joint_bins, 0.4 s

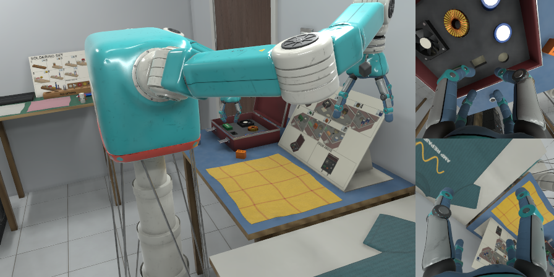R joints 66 81 -47 99 -82 103 125, 438 -416 344, 0 0 -100, 0 100 0, 126, tips 0 -73 123, 72 0 123, 0 72 123, -72 0 123. L joints 63 67 -81 106 -97 71 -19, 412 324 103, -6 0 -100, 32 -95 -2, 49, tips 0 32 124, 31 0 124, 0 -31 123, -32 0 123. Torso joints 524. Base. Camera -145 -1058 620, 29 88 -37, 94 -34 -7

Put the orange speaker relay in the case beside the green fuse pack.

127 128 128 128 128 127 128 255 128 128 128 128 128 128 128 128 128 128 128 128 136 113 122 132 129 133 91 100 128 128 128 128 128 128 128 128 128 128 128 128 129 128 128 128
